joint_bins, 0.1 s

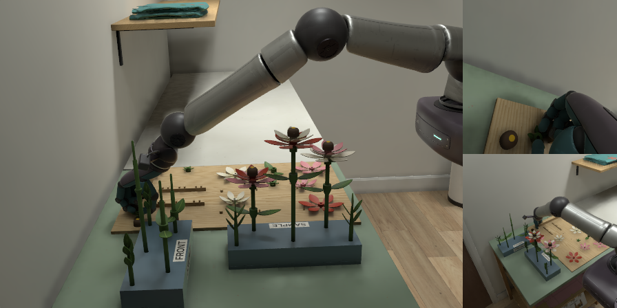R joints -14 79 -27 50 11 21 29, 794 -2 12, 0 0 -100, 92 -39 0, 5, tips 18 32 106, 18 59 108, 6 44 73, -10 40 65, -21 39 59. Torso joints 711. Base. Camera 572 1075 532, 0 -94 -33, -100 1 -4

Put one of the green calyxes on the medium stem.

127 123 128 132 128 129 127 8 128 128 128 128 128 128 128 128 127 128 128 127 128 129 127 128 128 128 128
